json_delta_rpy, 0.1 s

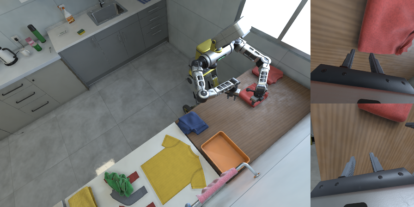R 385 -77 111, 18 8 -98, 89 41 20, 43. L 528 69 81, 12 15 -98, -1 99 15, 43. Base. Camera 710 -912 1345, -49 17 -86, 54 83 -14

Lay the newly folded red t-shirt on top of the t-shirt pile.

{"right": {"position": {"x": -1.3, "y": 6.1, "z": -0.7}, "rotation": {"roll": -0.4, "pitch": -0.5, "yaw": 3.5}}}
